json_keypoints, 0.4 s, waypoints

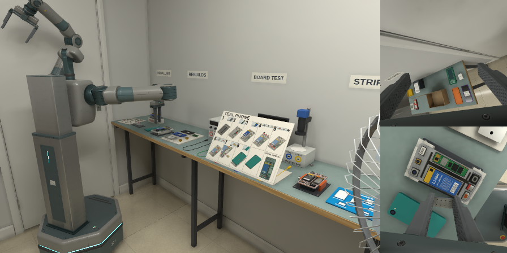R 453 -426 913, 0 1 -100, -99 15 0, 36. L -22 335 1539, -19 64 -75, 64 -49 -59, 128. Base. Camera -1104 -1292 1345, 90 34 -26, 36 -93 0
{"right": {"points": [452.6, -426.8, 1033.3, 480.4, -429.8, 913.3, 425.5, -421.5, 913.2]}, "left": {"points": [0.8, 258.0, 1628.6, 25.3, 298.1, 1495.6, -69.5, 371.2, 1582.6]}, "base": [0.0, 0.0, 0.000]}

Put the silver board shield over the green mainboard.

{"right": {"points": [425.2, -488.1, 1003.3, 449.2, -499.1, 883.4, 401.7, -476.8, 883.3]}, "base": [0.0, 0.1, 0.000]}
